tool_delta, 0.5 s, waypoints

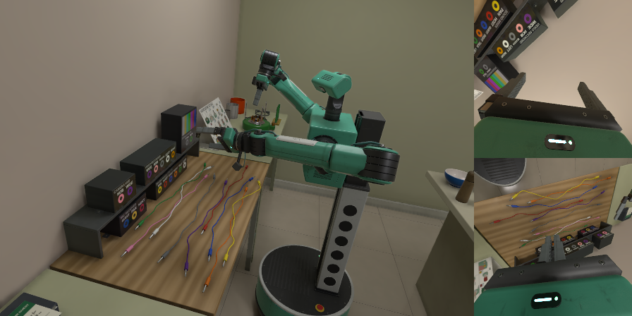R 115 332 1359, -23 93 -29, -24 -35 -91, 5. L -82 395 1017, -91 13 38, -36 -71 -61, 110. Base. Camera 785, 3 42 91, 100 -8 0

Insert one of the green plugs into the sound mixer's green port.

R500500500500500500502 L465423499518457541500 B500500500
